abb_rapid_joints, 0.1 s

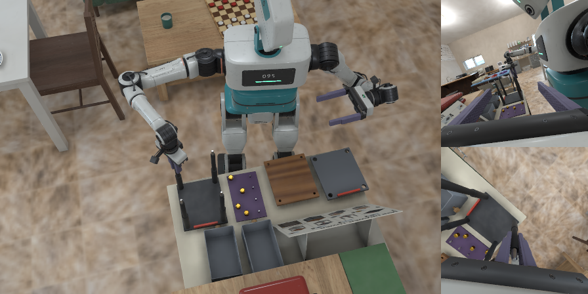R joints 96 74 -88 108 -84 97 81, 407 -377 188, -2 2 -100, -73 -68 0, 17. L joints -15 32 48 132 -46 92 -56, 264 216 334, 20 -98 -7, -96 -18 -19, 128. Torso joints 337. Base. Camera 1310 -186 1819, -52 -1 -85, 4 100 -3
T_ROB_R: MoveAbsJ [95.6,73.9,-88.2,107.6,-84.4,96.7,81.1], vmax, fine, tool0;
T_ROB_R: g_MoveTo 17.2;
T_ROB_L: MoveAbsJ [-15.1,31.6,48.3,132.2,-45.8,91.5,-56.4], vmax, fine, tool0;
T_ROB_L: g_MoveTo 128.0;
Set_torso [337.2];
Set_base [0.0,0.0,0.0];

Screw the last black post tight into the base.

T_ROB_R: MoveAbsJ [94.7,74.6,-87.1,108.2,-84.6,96.0,109.3], vmax, fine, tool0;
T_ROB_R: g_MoveTo 0.2;
Set_base [0.0,-0.1,0.0];
